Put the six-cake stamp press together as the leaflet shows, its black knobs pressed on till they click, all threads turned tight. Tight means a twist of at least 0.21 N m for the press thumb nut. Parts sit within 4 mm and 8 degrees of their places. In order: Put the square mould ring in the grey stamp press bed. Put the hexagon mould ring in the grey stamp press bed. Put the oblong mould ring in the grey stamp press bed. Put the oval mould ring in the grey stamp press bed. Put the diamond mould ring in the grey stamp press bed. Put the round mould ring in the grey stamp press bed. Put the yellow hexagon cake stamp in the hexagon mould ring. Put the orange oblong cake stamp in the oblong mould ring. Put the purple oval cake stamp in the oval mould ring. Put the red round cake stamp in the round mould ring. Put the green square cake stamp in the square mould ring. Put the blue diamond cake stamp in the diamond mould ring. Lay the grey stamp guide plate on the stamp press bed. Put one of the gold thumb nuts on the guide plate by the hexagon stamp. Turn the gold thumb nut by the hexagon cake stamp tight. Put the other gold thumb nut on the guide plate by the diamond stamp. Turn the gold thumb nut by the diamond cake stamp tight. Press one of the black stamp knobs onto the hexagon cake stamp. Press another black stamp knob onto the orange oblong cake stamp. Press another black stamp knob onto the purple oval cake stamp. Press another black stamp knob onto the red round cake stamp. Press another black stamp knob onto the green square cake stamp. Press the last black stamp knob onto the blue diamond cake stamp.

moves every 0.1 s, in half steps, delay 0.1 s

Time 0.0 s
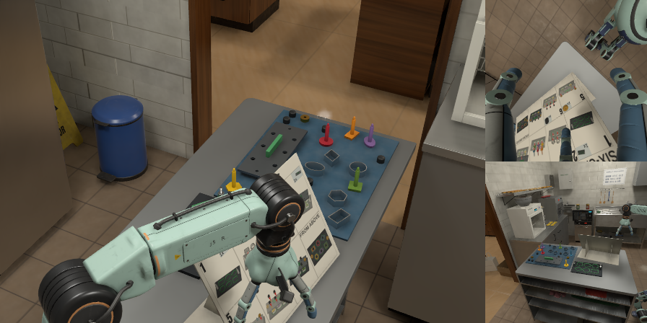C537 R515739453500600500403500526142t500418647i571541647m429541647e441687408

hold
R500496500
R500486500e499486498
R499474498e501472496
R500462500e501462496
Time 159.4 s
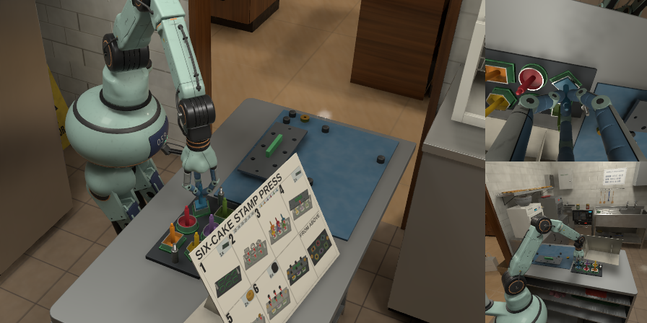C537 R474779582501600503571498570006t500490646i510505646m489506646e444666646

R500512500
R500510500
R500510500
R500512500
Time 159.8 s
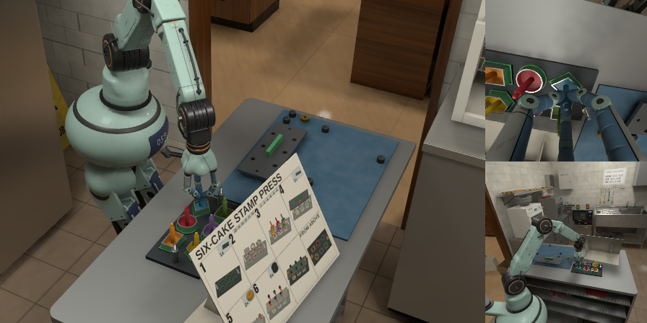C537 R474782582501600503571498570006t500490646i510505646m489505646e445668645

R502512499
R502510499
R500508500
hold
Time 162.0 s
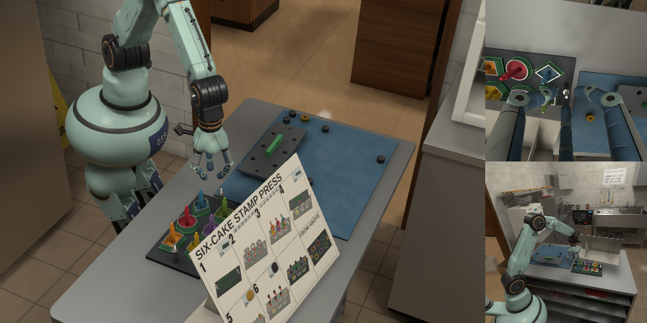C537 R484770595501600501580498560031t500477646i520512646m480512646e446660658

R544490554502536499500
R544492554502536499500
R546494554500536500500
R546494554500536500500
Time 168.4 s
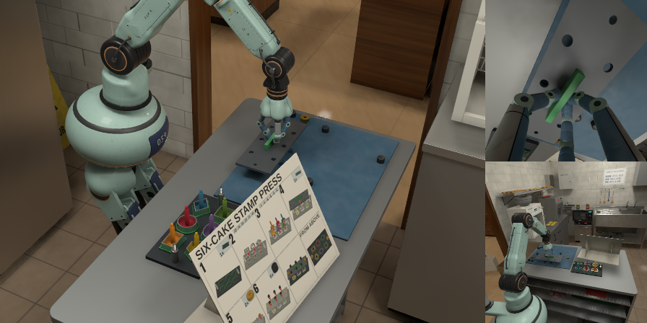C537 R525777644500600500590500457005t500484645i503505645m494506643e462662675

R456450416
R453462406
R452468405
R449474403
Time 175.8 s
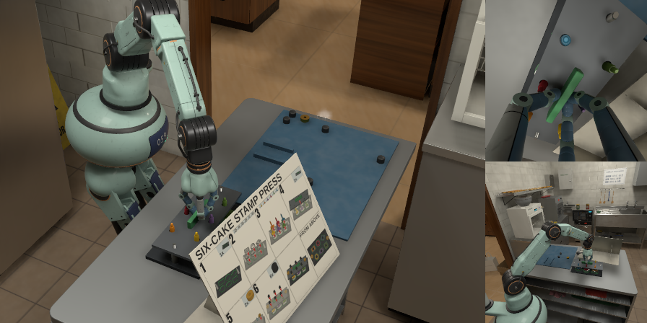C537 R476780562500600501589500455009t500481646i506506646m493507643e446679633

R498484501t500493500i512506500m492504501
R498468501t500492501i514506500m490504503
R509454507t500497501m490503503
R522448516t500502500i506502500
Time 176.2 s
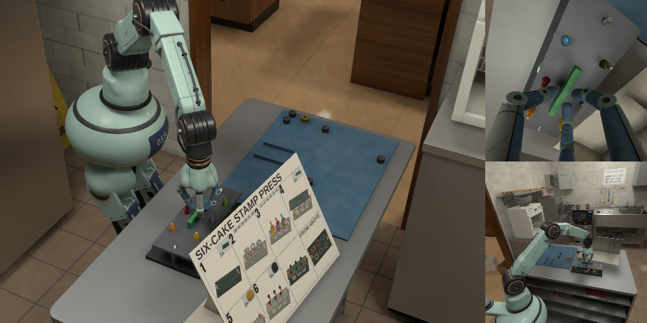C537 R476774562501600501589500455029t500474646i518512646m484510645e445677635

R543456534500498500500t500503500
R566474549500494500500t500502500i500499500
R580490559500492500500m499501500
R582500560500490500500
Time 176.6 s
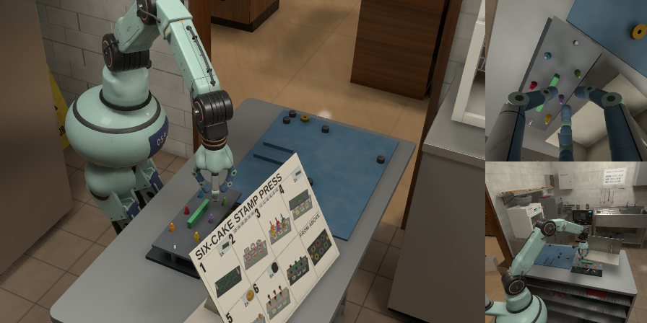C537 R487768570500600501591500458029t500477646i520512646m481511646e448673641

R582506560500488500500
R582514560500488500500
R582522558500488500500
R579526557500488500500
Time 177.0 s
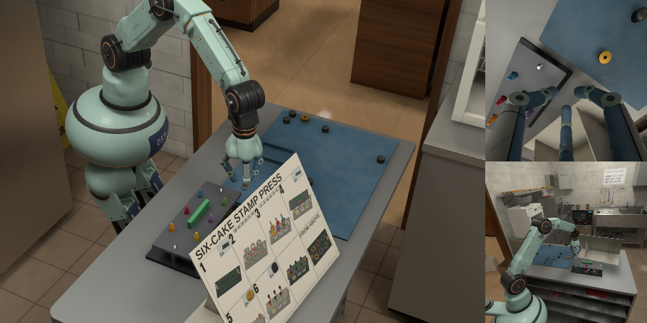C537 R507771585500600500594500467030t500477646i520511646m481512646e458673648

R574534555499490498500
R568542550499492498500
R554548540500494500500
R539550527
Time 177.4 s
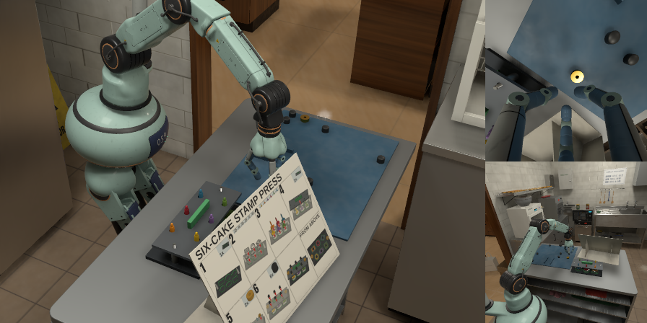C537 R521779596499600499596500473030t500477646i520511646m481512646e466677651

R522544516
R511532507
R503520503
hold
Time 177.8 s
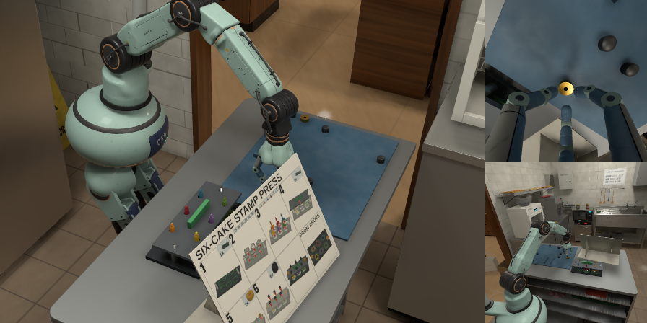C537 R525787599499600500596500473030t500477646i520511646m481512646e469681650

hold
hold
hold
R497510499502498499500t500495500i504503500m495502500
R497522499
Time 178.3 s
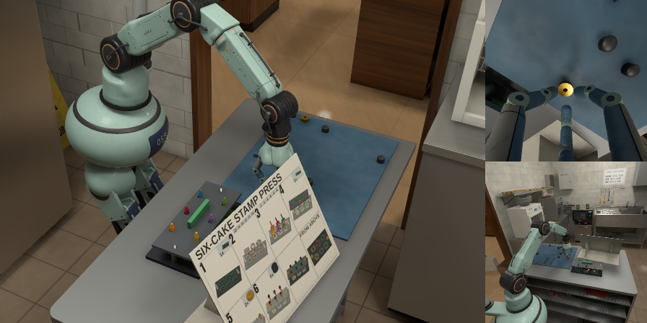C537 R525788599500600500596500474031t500476646i520512646m480512646e469681650

R497528499
R498528501
R498524501
R500520500
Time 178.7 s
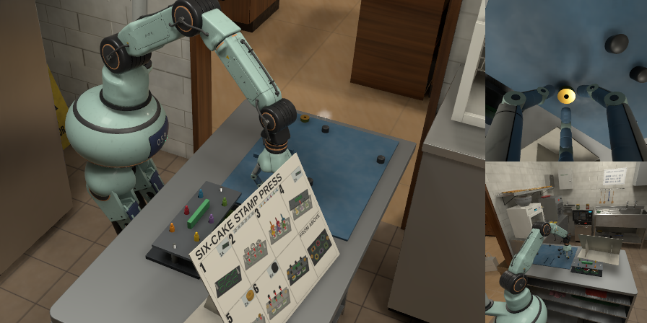C537 R524794599500600500596500474040t500472646i524514646m476514646e471684649

R500512500
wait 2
R500500500
Rt500504500i497498500m504498500
hold
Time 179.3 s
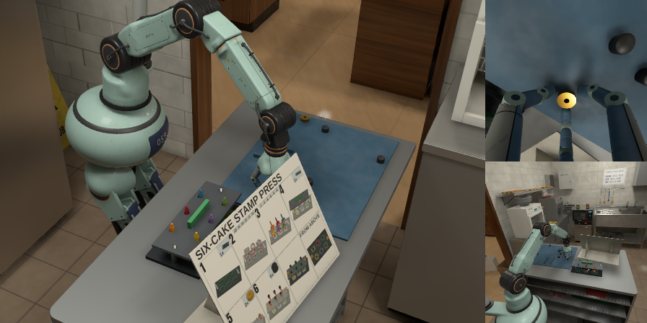C537 R524795599500600500596500474040t500472646i524514646m476514646e471684648

Rt500504500i497498500
Rt500504500i497498500m504498500
Rt500504500i497498500
Rt500502499i498498499m503499499
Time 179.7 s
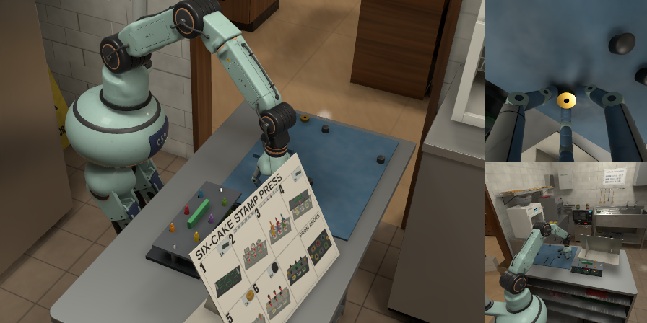C537 R524795599500600500596500474030t500477646i520512646m480511646e471684648

Rt500505498i493496497m507496497
Ri495497498m506497498
Rt500503499i496498499m504498499
Ri496498499m504498499
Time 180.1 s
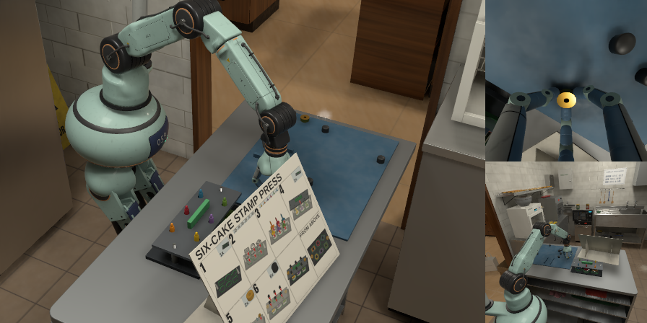C537 R524795599500600500596500474025t500480646i518510646m482510646e471685648

Rt500503499i495497498m504497498
hold
Rm505497498
R500496500
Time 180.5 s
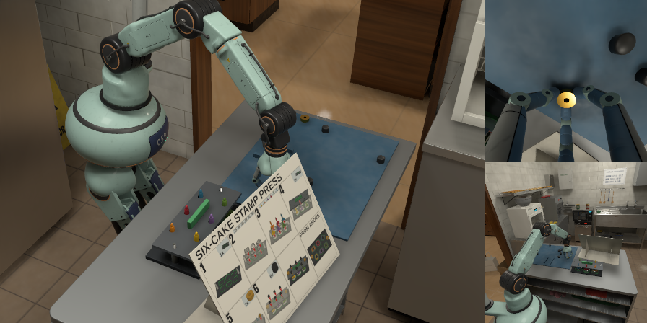C537 R524795599500600500596500474025t500480646i518510646m482510646e471684648

R500480500t500504499
R497460499
R488440491i494497498
R479428482500496500500m506497497
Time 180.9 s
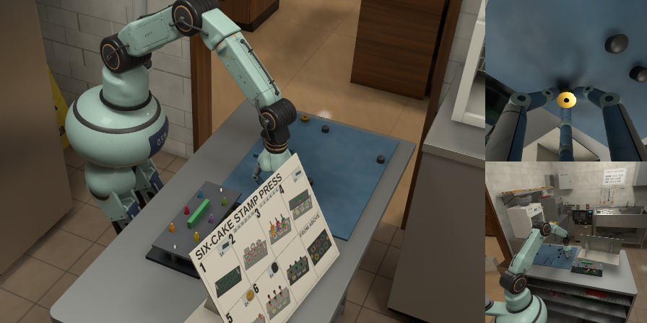C537 R524789598500600500596500474025t500480646i518510646m483510646e469681650

R461434467500486500500t500505498i493496497m507497497
R449450456500474500500
R446464455500468500500
R449474456501464502500
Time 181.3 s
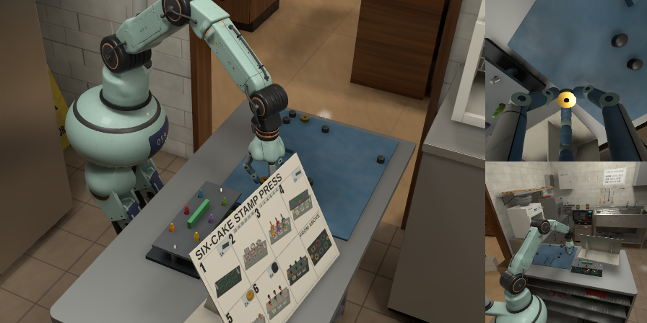C537 R515776591501600500599499487024t500480646i518510646m483510646e461675649

R451480458501464502500
R449482458500464500500
R449484458500464500500
R447488457501462502500
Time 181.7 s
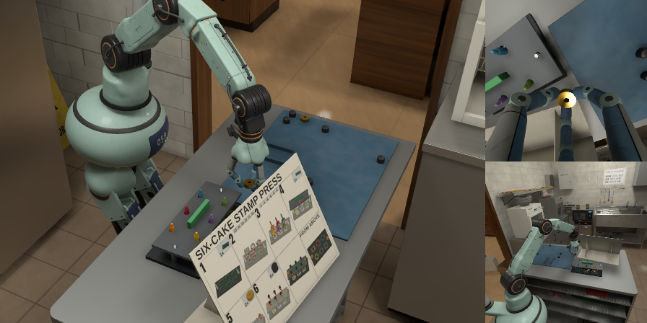C537 R504772581501600501599499515024t500480646i518510646m483510646e456674645

R449490456501462502500
R449490456500464500500
R449490456500464500500
R448492455498462501500
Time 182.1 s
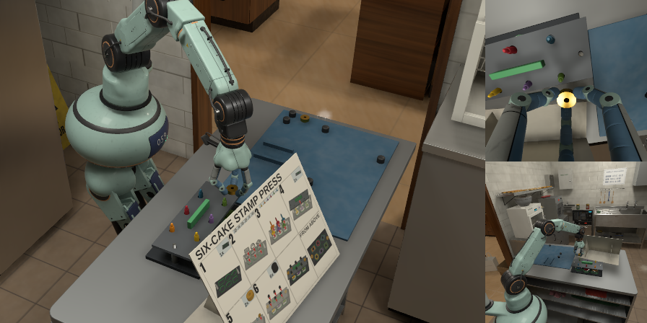C537 R493770572500600502591499542024t500480646i518510646m483510646e451675640

R450494454498464501500
R452494453501464502500
R452496453501464502500
R452496453500464500500
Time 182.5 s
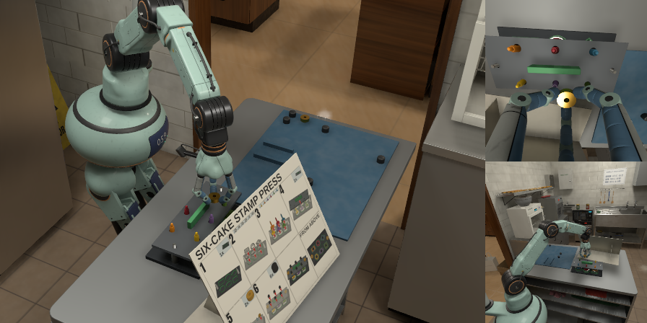C537 R482768561500600502576499566024t500480646i518510646m483510646e447679634

R451498451500462500500
R452498449500462500500
R453502444498466501500
R451504439498470501500
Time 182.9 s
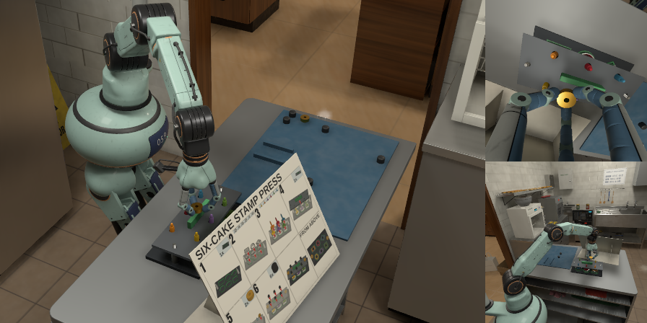C537 R472768550499600502554499584024t500480646i518510646m483510646e443685627

R455508437500480500500
R463512441500490500500
R477516457
R487518475i493497497m505496498
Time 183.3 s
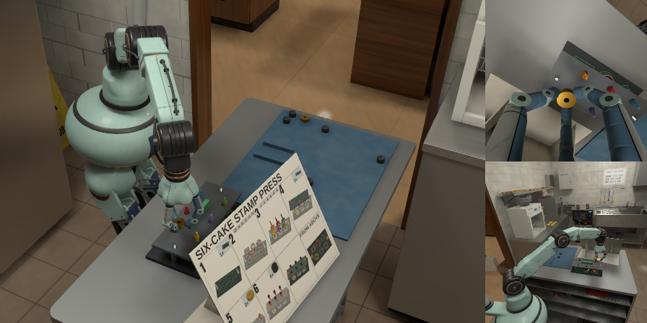C537 R463770537499600502543499590024t500480646i518510646m483510646e439697618

R496512489
hold
hold
hold
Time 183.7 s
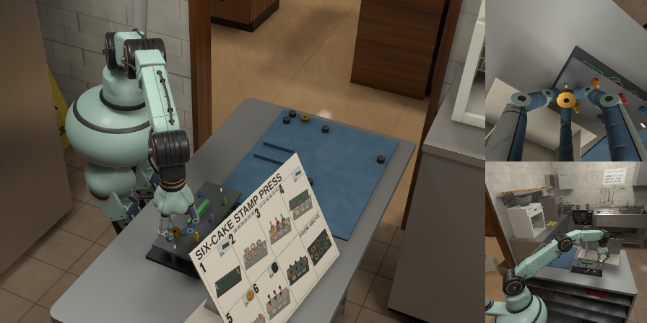C537 R462772535499600502543499590024t500480646i518510646m482510646e439699617

Rm507497497
hold
hold
R500502500t500508496i490494495m510495495
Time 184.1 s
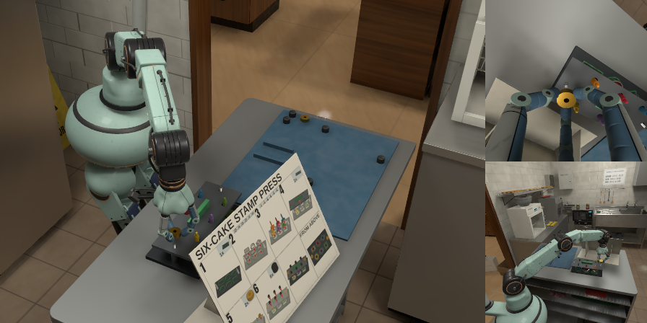C537 R462772535499600501543499590024t500480646i518510646m482510646e439699617

R500506500t500509496i488493494m512494494
R499510498498500501500
R497510499
R498510501
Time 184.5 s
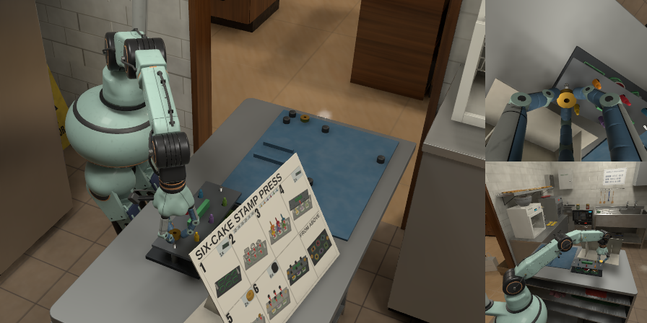C537 R462774534499600501543500590023t500481645i518510646m483510645e439699617

R498510501498500501500
R500510500
R500508500
R500510500
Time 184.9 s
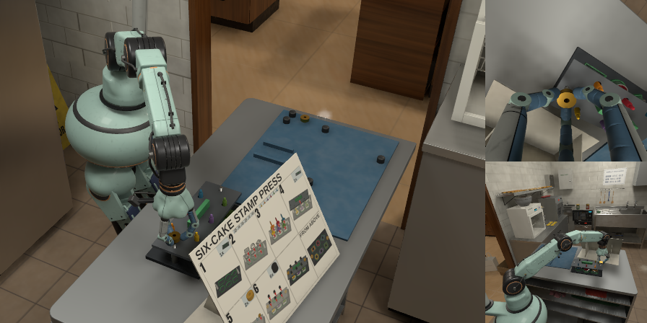C537 R462776535499600500543501590023t500481645i518510646m483510645e439699617

R498510501
R500510500
R500510500
R500510500
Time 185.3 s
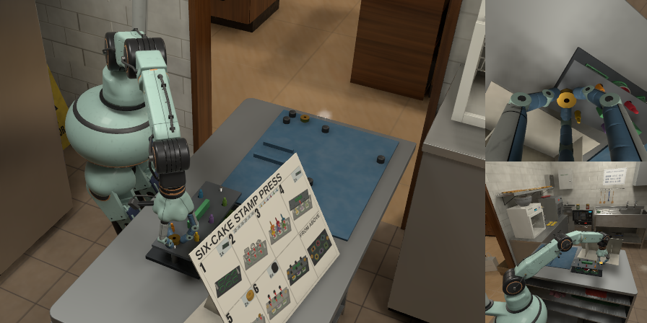C537 R462778534499600500543501590023t500481645i518510646m483510645e439699617

R500510500
R500510500
R500512500
R500508500
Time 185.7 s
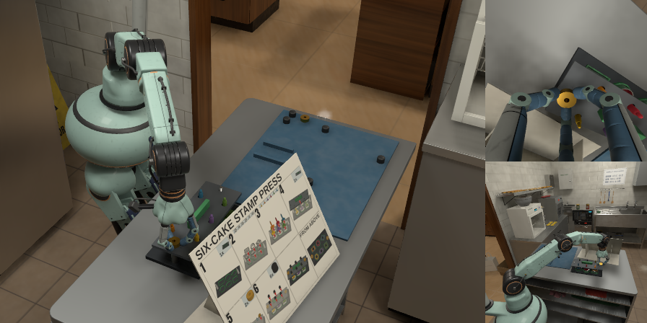C537 R461780535499600500543501590023t500481645i518510645m484510645e439700617

hold
R502500499m511496495
hold
hold
hold
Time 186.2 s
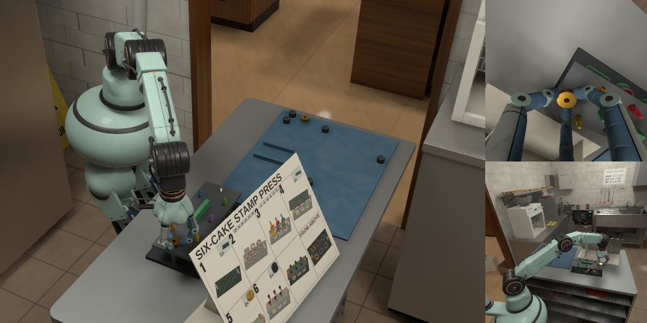C537 R461780535499600500543501590023t500481645i518510645m484510645e439700617

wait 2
R500500500500530500500t500508497m510496496
R500500500498564501500
R502502499498586501500t500507497i489495495m508496497
R503502501497600499500
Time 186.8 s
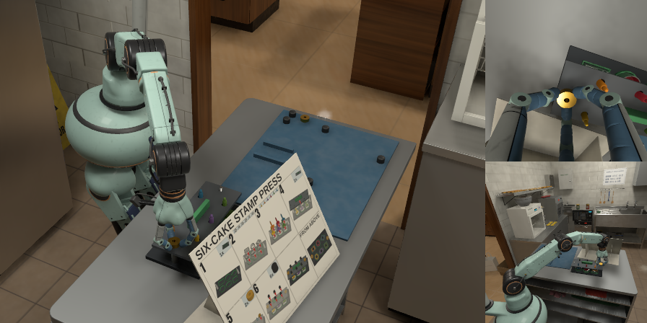C537 R461780535498600500575502566023t500480646i518509645m484510645e439700617

R500502500497604499500
R500502500499604498500i489496495m507496497
R503502501499606498500
R503502501497604499500
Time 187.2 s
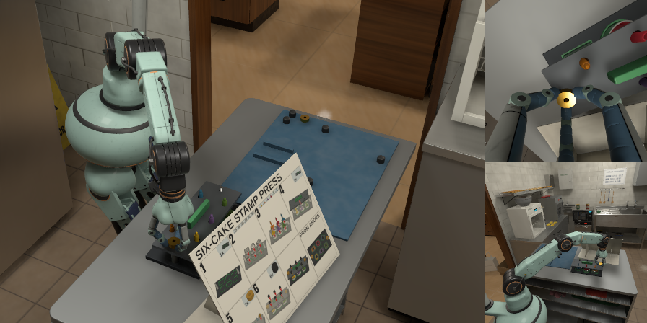C537 R461780535498600500600502492024t500480646i518509645m483509645e439700617

R503502501498604501500
R502502499499606498500
R502502499499606498500
R503502501497606499500
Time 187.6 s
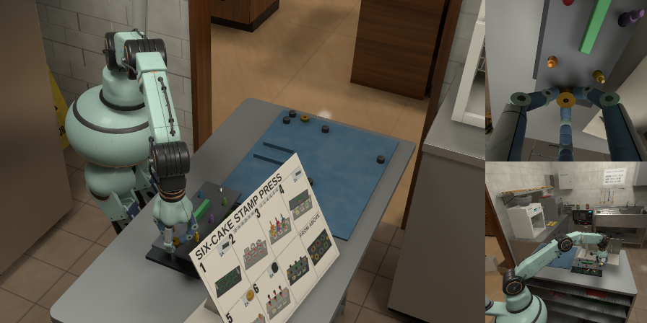C537 R461780535498600500564501423024t500480646i518509645m483509646e439700617

R504502499497606499500
R504502499497606499500i491496496
R504502499497604499500
R504502499497606499500
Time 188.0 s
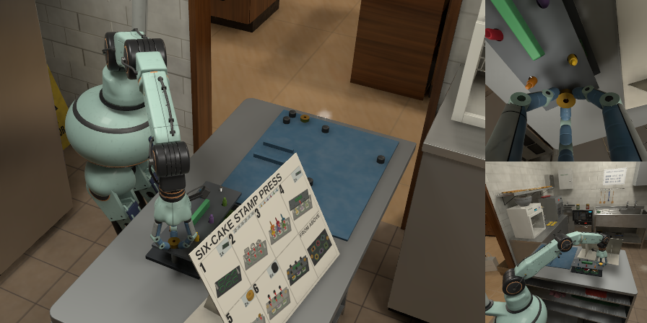C537 R461780535498600500490499400024t500480646i517510645m482509646e439700617

R504502499497606499500
R504502499497606499500
R503502497497606499500m510497496
R501502497497606499500
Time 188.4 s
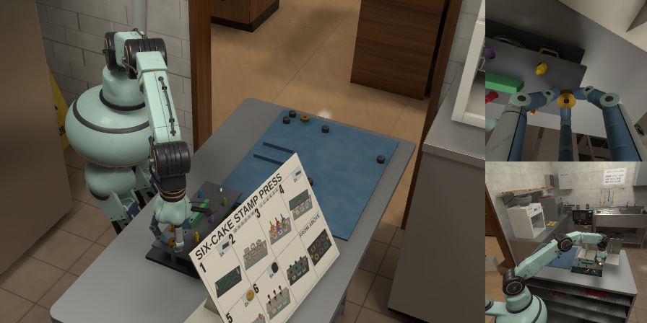C537 R461780535498600500428498430024t500481645i517510645m482510646e439700617

R501502497497604499500
R501502497497604499500
R501502497497604499500
R501502497497606499500
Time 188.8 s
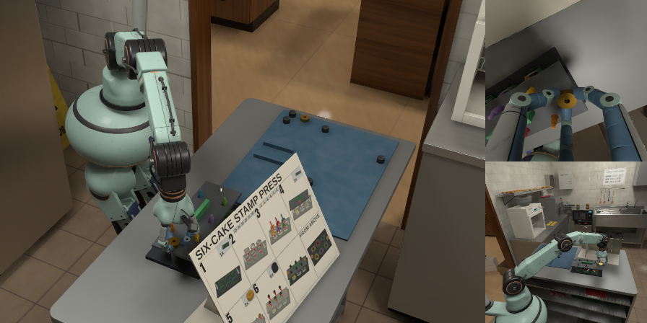C537 R461780535498600500401498512024t500481645i518511645m483511646e439700617

R501502497497606499500
R499502498497604499500
R499502498498594501500
R499502498500574500500
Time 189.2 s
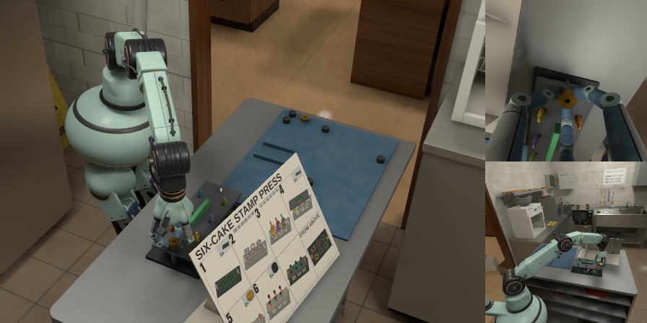C537 R462781535498600500437499578024t500481645i518511645m483511646e439700617

R500502500500542500500
R500500500500516500500
hold
hold
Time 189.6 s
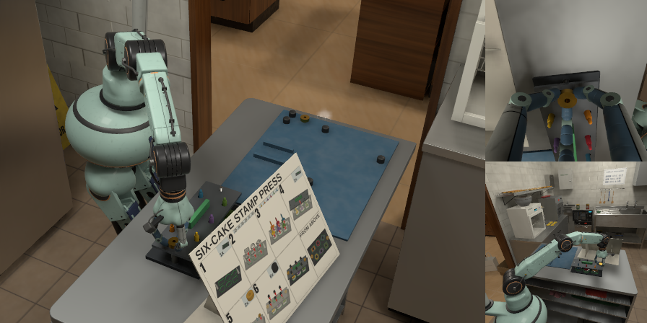C537 R462781535498600500453499588024t500481645i518510645m484511645e439700617

Rt500504498i492496497m506496497
R500500500500498500500t500501499i497499499m502499499
R500500500499492498500t500499500i501501500m499501500
R498500501501484497500t500497500i503502500m497502500
R498500501502462499500i502501500
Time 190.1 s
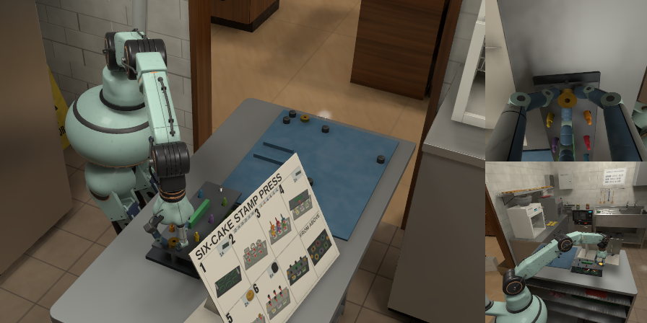C537 R461780535499600500448499585027t500479645i520512646m482512646e439700617

R500502500500438500500
R500500500500416500500t500499500i500499500
R500500500500402500500t500498501i500500501m498500501
R500500500500400500500t500497501i501501501
